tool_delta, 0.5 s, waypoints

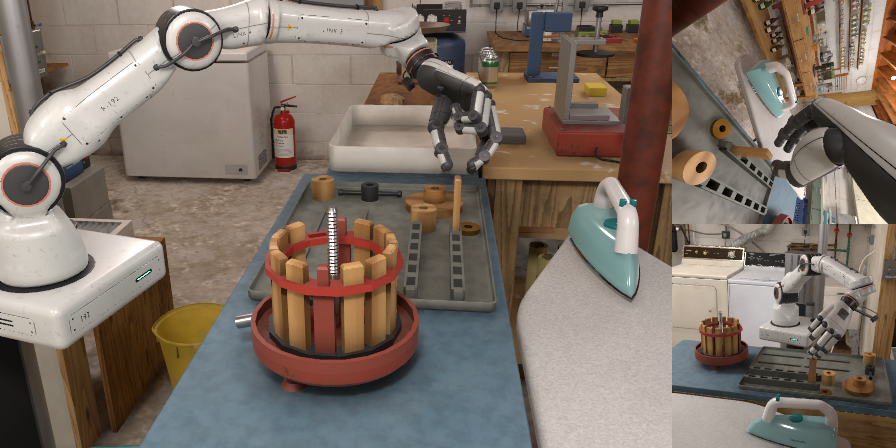R 221 374 1208, -12 79 -60, 98 -1 -21, 24, tips 21 43 177, 34 89 178, 9 89 178, -14 57 94, -30 55 84. Base. Camera 538, -1 38 93, 100 2 0

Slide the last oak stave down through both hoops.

R522501528499500499499t500500500i500499500r500500500l500500500 B500500500
